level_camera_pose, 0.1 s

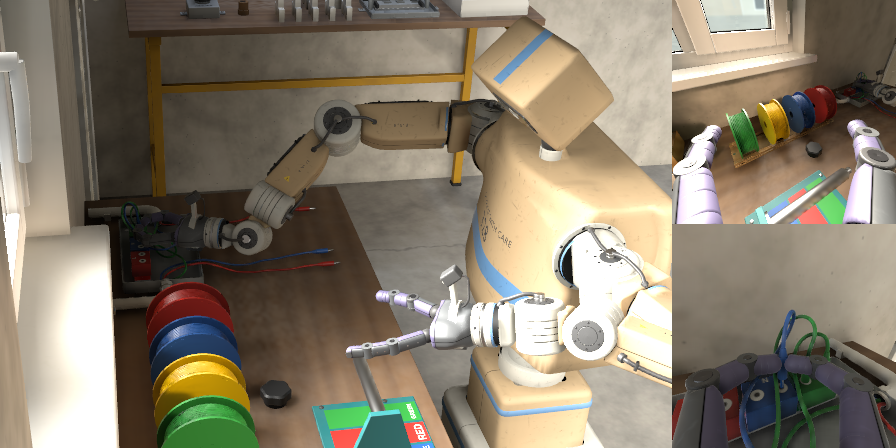R -347 1023 1792, -98 5 21, 21 0 98, 2, tips 0 -10 129, 0 8 130. L 85 842 1223, -93 22 29, 30 1 95, 126, tips 0 75 146, 0 -74 147. Base. Camera 1090, 2 49 87, 100 -4 0
R413756698402505521521500598002t500500500i500500500 L521710556407522529530501595126t500500500i500500500 B500500500

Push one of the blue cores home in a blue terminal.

R413757698402505521521500598000t500515490i500476482
